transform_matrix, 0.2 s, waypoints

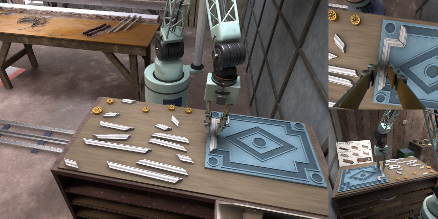R 620 30 74, 0 0 -100, 45 89 0, 33. Base. Camera 1277 -378 786, -74 21 -64, 26 96 1
matrix: -0.891 0.454 0.004 0.620 0.454 0.891 -0.002 0.030 -0.004 0.000 -1.000 0.074; gripper: 0.033
base: 0.000 0.000 0.000

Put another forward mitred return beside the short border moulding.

matrix: -0.834 0.551 0.003 0.601 0.551 0.834 -0.002 0.000 -0.004 0.000 -1.000 0.095
